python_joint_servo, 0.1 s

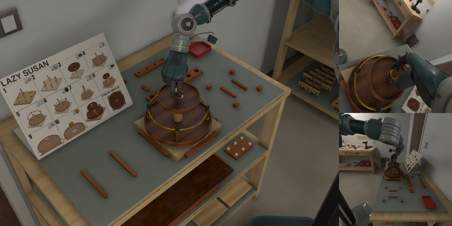R joints 77 59 -98 91 -64 47 120, 522 -198 200, 0 0 -100, 24 97 0, 27, tips 15 24 125, 24 66 126, 6 67 126, -10 42 56, -22 42 51. Torso joints 870. Base. Camera 511 788 1066, 3 -71 -70, -100 -4 0
arm.servo_j([1.339, 1.035, -1.704, 1.585, -1.123, 0.826, 2.087])
arm.gripper.move(0.027)
arm.move_thumb(0.015, 0.024, 0.125)
arm.move_index(0.024, 0.066, 0.126)
arm.move_middle(0.006, 0.067, 0.126)
arm.move_ring(-0.010, 0.042, 0.056)
arm.move_little(-0.022, 0.042, 0.051)
torso.move(0.870)
base.move(0.000, 0.000, 0.000)

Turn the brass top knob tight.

arm.servo_j([1.339, 1.035, -1.704, 1.584, -1.124, 0.824, 2.085])
arm.gripper.move(0.030)
arm.move_thumb(0.015, 0.023, 0.125)
arm.move_index(0.024, 0.068, 0.126)
arm.move_middle(0.006, 0.068, 0.125)
arm.move_ring(-0.010, 0.041, 0.056)
arm.move_little(-0.021, 0.041, 0.052)
